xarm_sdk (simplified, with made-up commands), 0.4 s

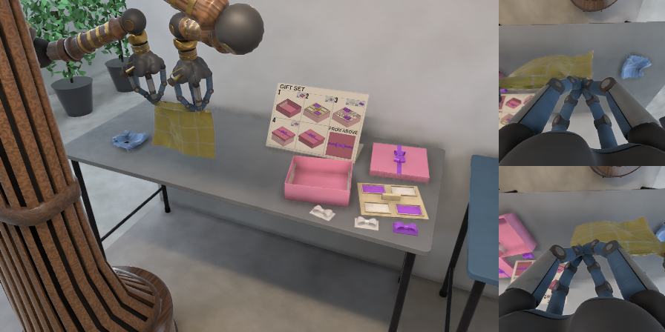R 420 -301 314, 14 0 -99, 71 70 10, 1, tips 0 -8 179, 16 0 178, 1 13 179, -13 1 179. L 424 -103 314, 14 0 -99, -69 72 -10, 0, tips 0 10 178, 11 -1 179, 1 -10 179, -10 1 179. Base. Camera -677 -1068 858, 76 39 -52, 45 -89 -3
right.set_servo_cartesian([420.2, -300.5, 313.6, 174.1, 5.4, 133.9])
right.set_gripper_position(6)
right.move_thumb(0.0, -8.2, 178.9)
right.move_index(15.6, 0.2, 177.7)
right.move_middle(1.4, 12.8, 179.1)
right.move_ring(-13.0, 1.3, 178.8)
left.set_servo_cartesian([423.9, -103.4, 313.6, -174.5, 5.5, -135.5])
left.set_gripper_position(0)
left.move_thumb(0.0, 9.6, 178.1)
left.move_index(11.2, -1.5, 179.1)
left.move_middle(0.8, -10.0, 178.9)
left.move_ring(-10.0, 1.2, 179.2)
base.move(0.0, 0.0, 0.0)

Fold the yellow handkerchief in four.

right.set_servo_cartesian([420.9, -301.8, 313.1, 174.2, 5.6, 133.9])
right.set_gripper_position(0)
right.move_thumb(0.0, 18.2, 159.9)
right.move_index(-19.0, -0.4, 152.4)
right.move_middle(0.0, -25.3, 150.4)
right.move_ring(24.0, 0.4, 150.6)
left.set_servo_cartesian([424.2, -102.9, 313.1, -174.6, 5.6, -135.4])
left.move_thumb(0.0, -15.2, 160.4)
left.move_index(-26.3, -0.4, 150.0)
left.move_middle(0.2, 26.4, 150.0)
left.move_ring(27.7, 0.0, 149.3)
base.move(0.1, 0.0, 0.0)
